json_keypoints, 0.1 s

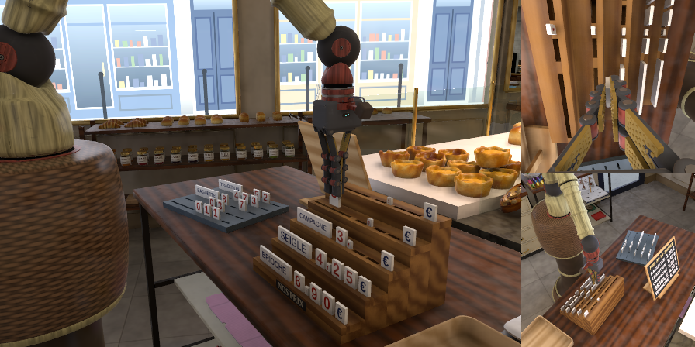R 537 -375 207, 1 1 -100, -100 8 -1, 5. Base. Camera -116 -1021 473, 56 79 -25, 81 -58 -2
{"arm": {"points": [535.3, -375.8, 326.6, 549.0, -376.0, 206.7, 524.0, -373.9, 206.5]}, "base": [0.0, 0.0, 0.000]}

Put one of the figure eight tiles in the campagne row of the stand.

{"arm": {"points": [514.4, -429.3, 321.5, 525.8, -430.9, 201.6, 505.9, -428.7, 201.4]}, "base": [0.2, -0.1, 0.000]}
